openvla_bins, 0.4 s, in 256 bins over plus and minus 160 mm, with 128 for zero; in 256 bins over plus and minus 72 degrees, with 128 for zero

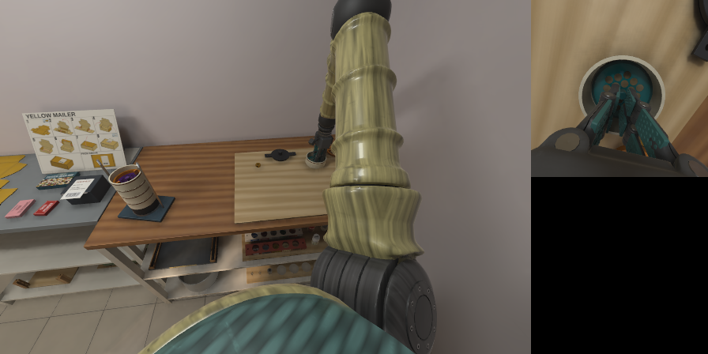R 285 -101 1034, -1 73 69, -21 -67 71, 11. Base. Head -44 43. Camera 676, 0 -73 -69

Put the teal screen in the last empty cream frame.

127 128 125 128 128 128 1 128 128 128 128 128
